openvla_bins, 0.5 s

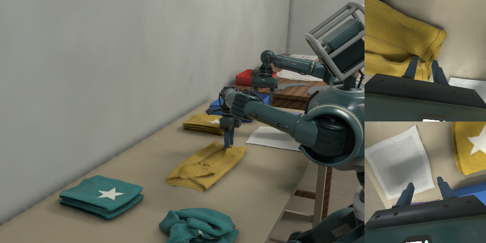R 362 -81 2062, -10 99 9, -87 -13 48, 60. L 192 90 1871, 1 95 30, 43 -27 86, 36. Base. Camera 676, 0 -95 -30

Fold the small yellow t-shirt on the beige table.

128 128 128 128 128 128 138 128 132 129 128 128 128 82 128 128 128
